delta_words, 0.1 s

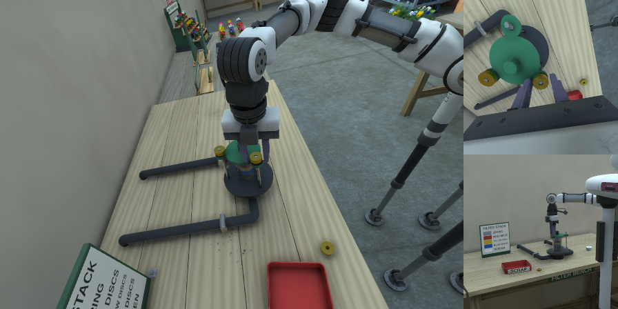R -10 354 339, -1 100 0, 99 1 -16, 37. Base. Camera 534, -13 70 70, 98 19 0

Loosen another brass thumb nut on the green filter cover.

R cw 2 B500500500
